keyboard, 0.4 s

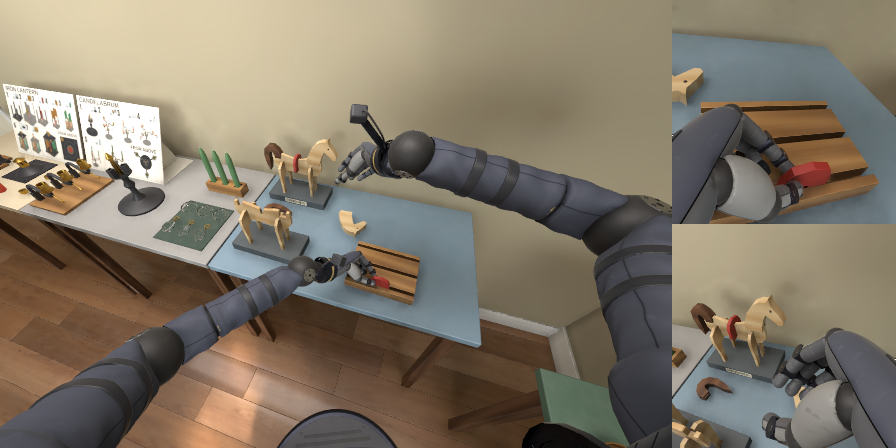R 15 365 491, -63 76 17, 28 1 96, 25, tips 15 27 125, 21 67 125, 4 66 125, -12 67 122, -28 69 109. L 103 638 373, 72 65 -25, -32 0 -95, 0, tips 15 -35 125, 16 -57 126, 6 -44 74, -10 -40 66, -22 -39 60. Base. Camera 690, 0 74 67, 100 0 0

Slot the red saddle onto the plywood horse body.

R> x1 L> r5 x1 thumb 1 -14 -5 index 2 10 -4 middle 1 0 -4 ring 0 0 -5 little 1 0 -3
